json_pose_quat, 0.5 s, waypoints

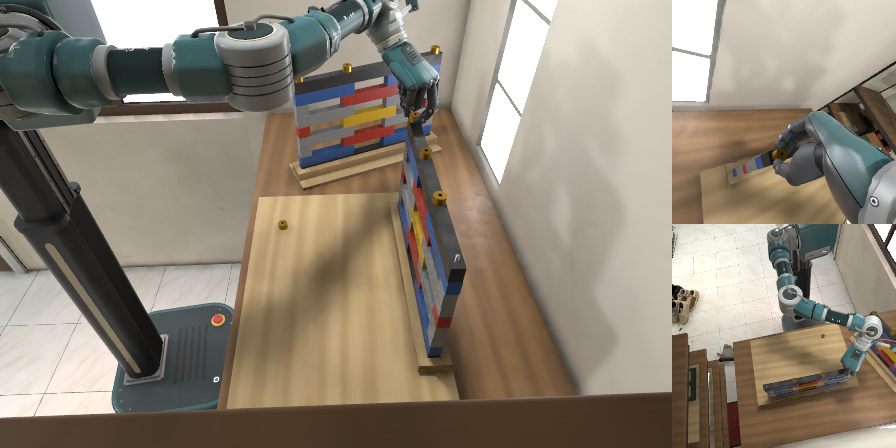R 695 -58 299, 1 0 -100, 62 -78 0, 14, tips 14 32 124, 24 60 125, 6 61 125, -10 41 57, -21 41 51. Base. Camera 417 -797 743, 11 71 -70, 99 -17 -2
{"arm": {"position": [0.695, -0.058, 0.299], "rotation": [0.001, -0.944, -0.330, -0.003], "gripper": 0.014, "thumb": [0.014, 0.032, 0.124], "index": [0.024, 0.060, 0.125], "middle": [0.006, 0.061, 0.125], "ring": [-0.010, 0.041, 0.057], "little": [-0.021, 0.041, 0.051]}, "base": [0.000, 0.000, 0.000]}

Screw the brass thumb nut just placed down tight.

{"arm": {"position": [0.695, -0.057, 0.300], "rotation": [0.001, -0.953, -0.302, -0.001], "gripper": 0.018, "thumb": [0.015, 0.029, 0.123], "index": [0.024, 0.063, 0.125], "middle": [0.006, 0.062, 0.125], "ring": [-0.009, 0.041, 0.057], "little": [-0.022, 0.040, 0.052]}}
